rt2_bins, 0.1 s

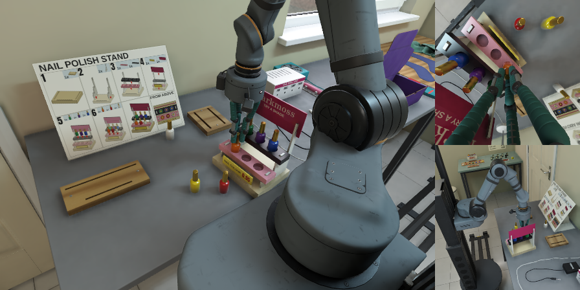R 430 -159 115, 0 -1 -100, -14 99 -1, 13. Base. Camera -16 258 582, 61 -47 -64, -56 -82 8

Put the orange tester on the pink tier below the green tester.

0 128 128 128 128 128 128 208 128 128 128
